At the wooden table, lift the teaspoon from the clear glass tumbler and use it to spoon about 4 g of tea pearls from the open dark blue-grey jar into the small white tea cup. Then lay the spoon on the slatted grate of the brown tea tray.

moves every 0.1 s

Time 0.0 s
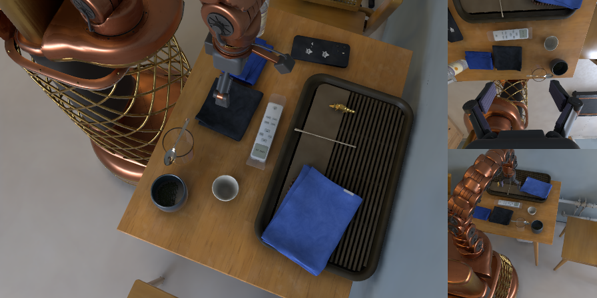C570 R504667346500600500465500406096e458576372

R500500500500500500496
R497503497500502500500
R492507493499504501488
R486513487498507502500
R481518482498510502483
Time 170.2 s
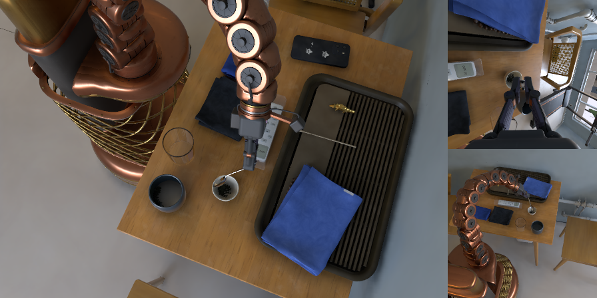C570 R514708317496583444480445419008e482630395

R480501494524484514500e479489450
R478504495524484514500e484496448
R478505495524485515500e491503450
R478505496524485515500
R478510497522486514500
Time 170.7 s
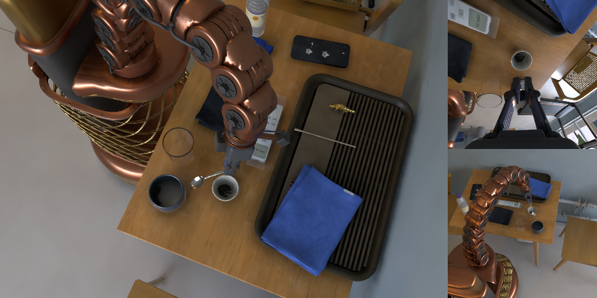C570 R502710315483597482516484403008e474629369

R480513498519488512500
R486511500513491509500
R492508500508495506500
R497503501504497503500
R499502500
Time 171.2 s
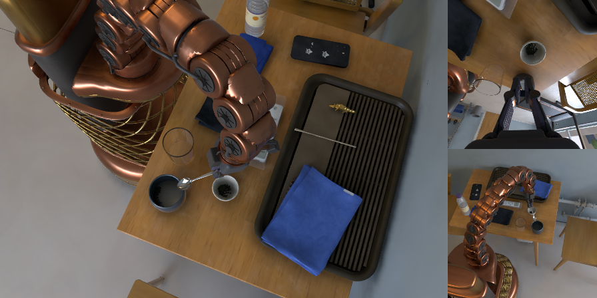C570 R497714314474596497528504404008e477634358

R500501500500500501500
hold
hold
R494500501500497499500
R488501502501493498500
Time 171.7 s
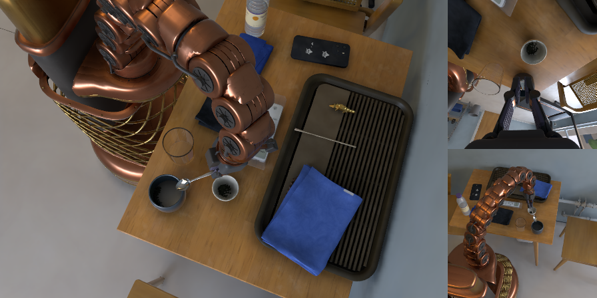C570 R495714315474596496531504405008e476634359

R480502503502489496500
R474503504503486495500
R470502504503484494500
R471503504503484493500
R477510499505490490500
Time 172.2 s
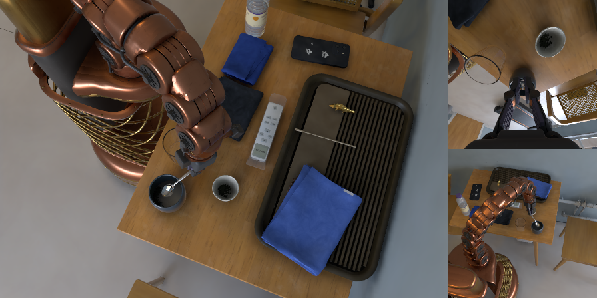C570 R481716316486599495555504417008e456630360

R483518496507496489500
R490520495505499492500
R495517497502500496500
R498513499500500500500
R497507499498500502500
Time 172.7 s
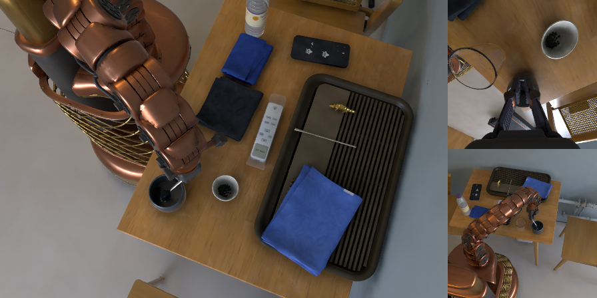C570 R477725314495600501557504418008e445636353

R496503498
R494501497500500501500
R495501497
R496501498
R497501499
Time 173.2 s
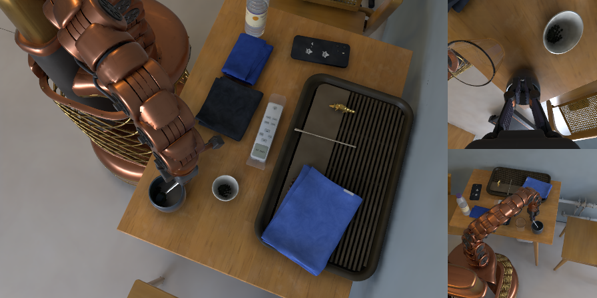C570 R475726313493600500557504418008e445636353

hold
R500502500498500503500
R502503502496500506500
R506503504495500509500
R508503504493500511500
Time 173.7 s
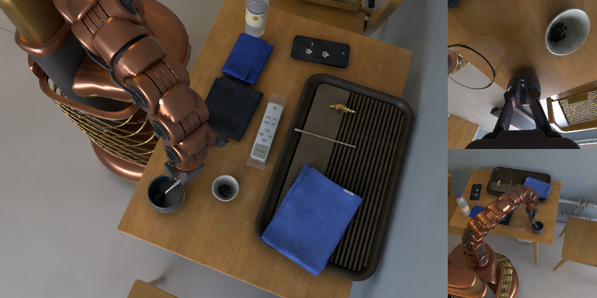C570 R475727314486599496557505418008e451635356

R508502504492500512500
R508500504491500513500
R508501505491500514500
R508504505492500514500
R508505506492500514500
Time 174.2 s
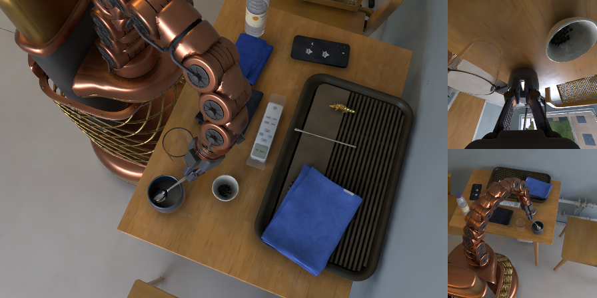C570 R480728316462591480556505417008e472636365

R509504506491500514500
R510501506491500514500
R510499505492500514500
R512499505493500513500
R517499504494500510500
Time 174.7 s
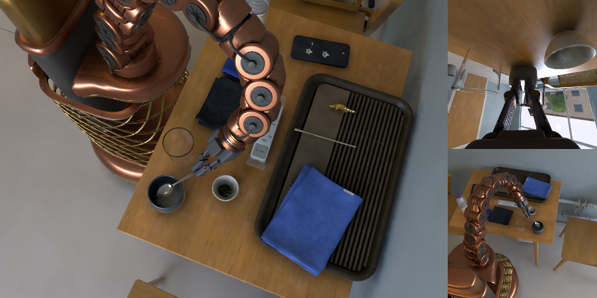C570 R486729320440573467554506416008e494644375

R528498504496500506500
R539500503
R542501503500501501500
R543500503
R542501504
